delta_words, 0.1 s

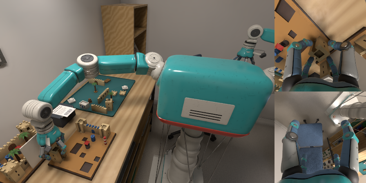R 652 371 862, 0 100 0, -96 0 27, 126, tips 0 -73 123, 72 0 123, 0 72 123, -72 0 123. L -341 552 389, 1 100 -3, -27 -2 -96, 58, tips 0 36 123, 35 0 123, 0 -36 123, -36 0 123. Base. Camera 632, 1 54 84, 100 -1 0

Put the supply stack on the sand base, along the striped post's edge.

R right 0 L right 1 up 39 away 5 ccw 1 close 17t500488500i488500500m500511500r512500500 B500500500
